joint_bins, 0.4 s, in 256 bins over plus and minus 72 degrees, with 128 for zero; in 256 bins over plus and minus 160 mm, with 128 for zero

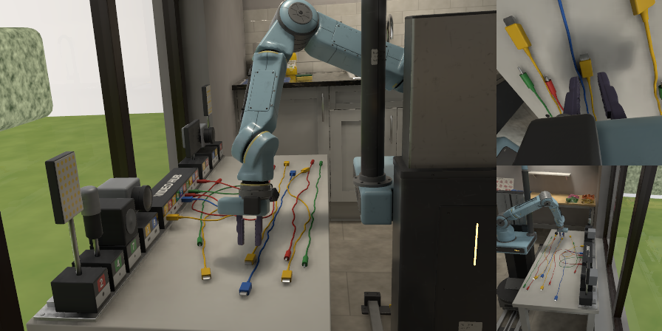R joints -94 59 39 106 -64 31 -17, -235 440 49, -21 2 -98, 7 100 1, 25. Torso joints 520. Base. Camera -1181 291 469, 95 16 -26, 14 -99 -6

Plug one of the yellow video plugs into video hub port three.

128 128 127 128 128 127 128 90 128 128 128 128
